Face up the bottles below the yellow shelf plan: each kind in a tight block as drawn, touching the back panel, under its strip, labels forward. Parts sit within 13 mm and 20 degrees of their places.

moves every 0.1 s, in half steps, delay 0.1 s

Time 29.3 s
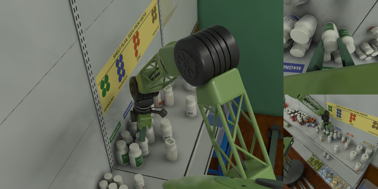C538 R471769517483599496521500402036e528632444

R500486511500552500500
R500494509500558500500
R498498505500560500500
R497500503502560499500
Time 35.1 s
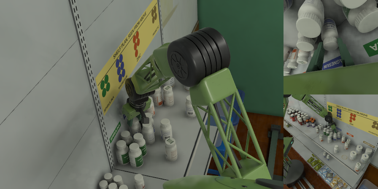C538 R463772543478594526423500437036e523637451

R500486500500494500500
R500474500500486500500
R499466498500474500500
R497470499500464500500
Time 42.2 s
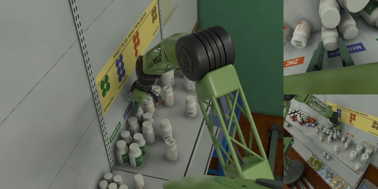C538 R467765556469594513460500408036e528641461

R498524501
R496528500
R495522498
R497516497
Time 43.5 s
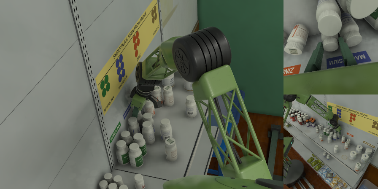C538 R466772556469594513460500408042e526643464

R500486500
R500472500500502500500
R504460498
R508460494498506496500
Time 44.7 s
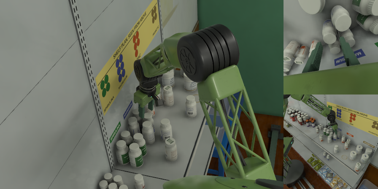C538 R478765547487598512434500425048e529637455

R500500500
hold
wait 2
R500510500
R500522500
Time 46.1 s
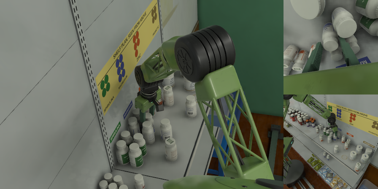C538 R478772547487598511434500425048e528639458

hold
hold
hold
R500500500500500500492
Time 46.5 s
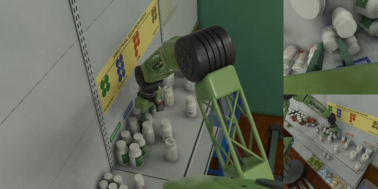C538 R478772547487598511434500425036e528639458

hold
hold
R501492502500504500500
R502482504500510500500
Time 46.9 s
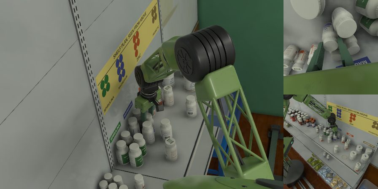C538 R478772548487598511433500425036e528639458

R504472505500516500500
R505470506500520500500
R505478506500516500500
R502492505500512500500
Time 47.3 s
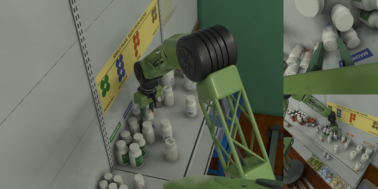C538 R479766549489599513425500434036e529638456

hold
hold
hold
hold
R500508500
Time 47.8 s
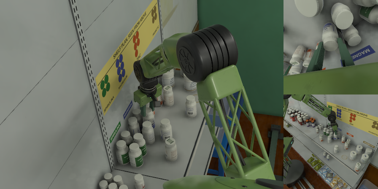C538 R479766549489599513423500437036e529638456

R500516500
R499522503
R500522504
R498516505
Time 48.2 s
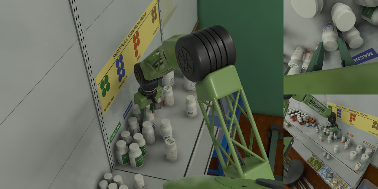C538 R479769549489599513423500437036e528639457

R499512503
R498506501
R500504500500500500510
R500502500500500500509
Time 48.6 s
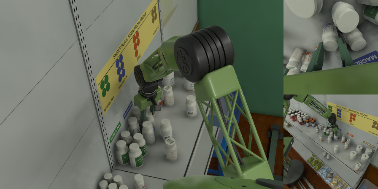C538 R478772550489598513423500437036e527640459

hold
R500500500
hold
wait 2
R500484500
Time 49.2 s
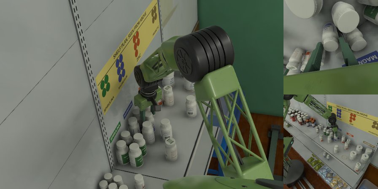C538 R478772550489598513423500437045e527640459

R499468498500496500503
R500458496500486500500
R499464492500476500500
R498478486500460500500
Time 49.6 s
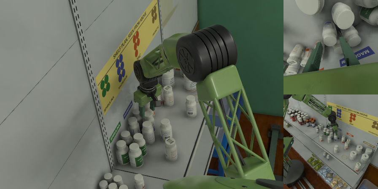C538 R478765549488599512427500432048e529638457

R497492479500446500500
R498502475500440500500
R498502470500438500500
R498500466500436500500
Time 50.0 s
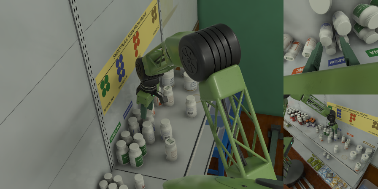C538 R478764544484598506464500407048e531636454

R496500467500436500500
R497500469500436500500
R498500470500436500500
R499500474500440500500
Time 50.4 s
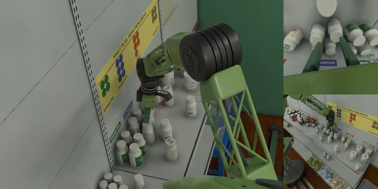C538 R477764537483598499511501401048e531635453

R499500478498448501500
R499506487498462501500
R499510494499476498500
R500508496
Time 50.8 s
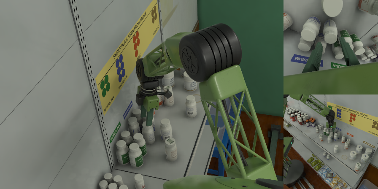C538 R477764534484598493538500408048e530636453

R501504497500496500500
hold
hold
R500510500
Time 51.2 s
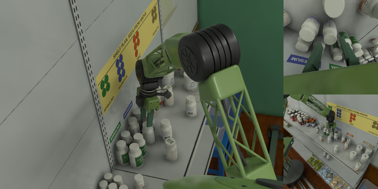C538 R477765534484598493542500409048e530636454

R502522499
R501530502
R500526500
R500518500
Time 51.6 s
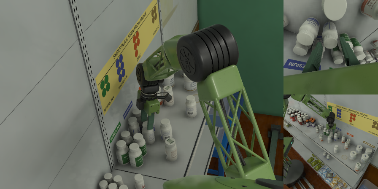C538 R477770534484598493541500409048e529637456

R500510500
hold
hold
R500500500500500500482
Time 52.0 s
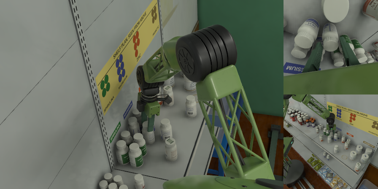C538 R477772534484598493541500409048e528638457

hold
hold
hold
hold
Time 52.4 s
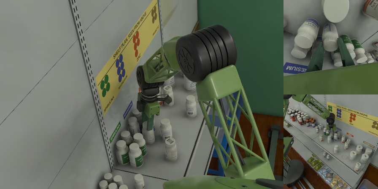C538 R477772534484598493541500409036e528638457

R500500500500500500492
hold
hold
R500484500500508500500
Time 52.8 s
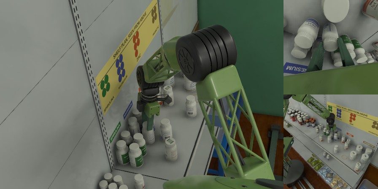C538 R477772534484598493541500409036e528638457

R500468500500518500500
R498464501500534500500
R497476503500546500500
R496488506500556500500
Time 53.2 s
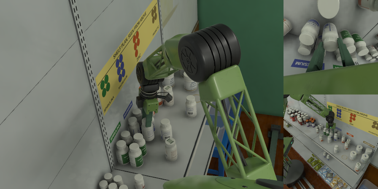C538 R477766534483598496524500403036e530636454

R497494503500562500500
R495498504500564500500
R495500504500564500500
R494500507500564500500
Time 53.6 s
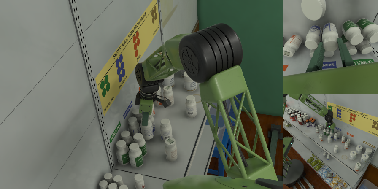C538 R476765535483598503479500402036e530634451

R494500507500564500500
R496500506500564500500
R498500505500564500500
R497500503500564500500
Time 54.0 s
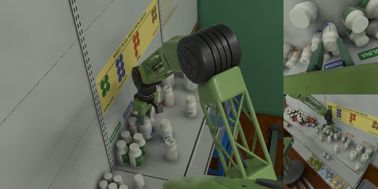C538 R475765536487599511432500427036e529634448

R497500503500564500500
R497500503500560500500
R499500503500554500500
R501502502500540500500
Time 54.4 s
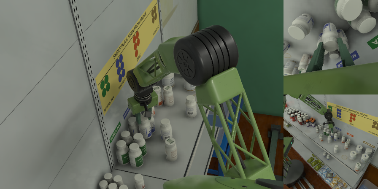C538 R475765537492598516409500458036e527634447

R500502500500524500500
R500502500500512500500
hold
hold
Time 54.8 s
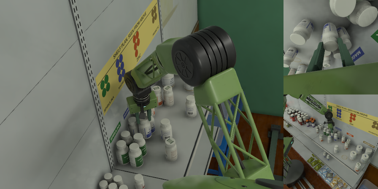C538 R475766537495599517403500474036e526634447

R500508500
R498518501
R499524503
R497522503
